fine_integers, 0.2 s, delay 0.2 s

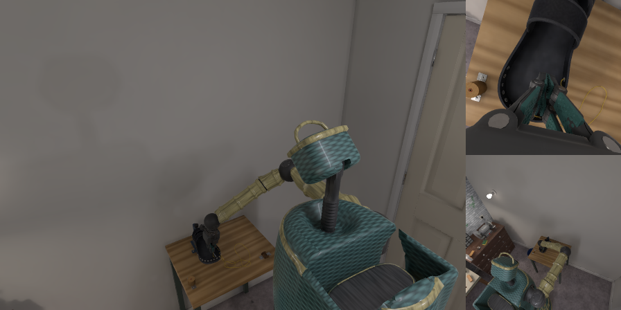R 737 175 109, 23 3 -97, 13 -99 0, 1. Camera -470 522 1313, 82 -35 -45, -42 -91 -5
73653,17477,10897,-30962,-2092,-3718,120

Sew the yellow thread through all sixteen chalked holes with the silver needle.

72680,17314,10725,-30975,-2088,-3586,2
